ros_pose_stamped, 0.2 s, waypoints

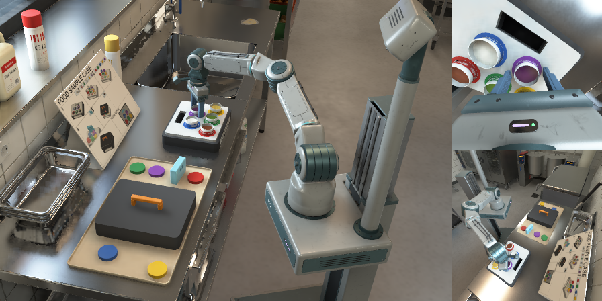R 320 -615 69, 1 0 -100, 19 -98 0, 67. Base. Camera 653 1225 1217, -20 -79 -58, -98 21 4
pose: {position: {x: 0.3205, y: -0.6152, z: 0.0694}, orientation: {x: 0.996, y: 0.094, z: 0.005, w: 0.001}}
gripper: {position: 0.0673}
base: {forward: 0.0000, left: 0.0000, turn_left: 0.000}

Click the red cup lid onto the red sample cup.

pose: {position: {x: 0.3212, y: -0.6082, z: 0.1012}, orientation: {x: 0.996, y: 0.094, z: 0.005, w: 0.001}}
